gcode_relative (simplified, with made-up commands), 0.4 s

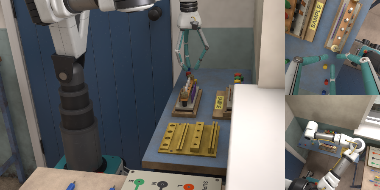R 486 -11 99, 1 0 -100, -99 14 -1, 27, tips 0 -20 200, 17 10 200, -17 10 200. Base. Camera 668 -1287 569, -25 88 -41, 97 25 -7

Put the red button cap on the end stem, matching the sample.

G91 G1 X-16.2 Y88.5 Z-24.9 A0.0 B0.3 C-21.4 S27.3
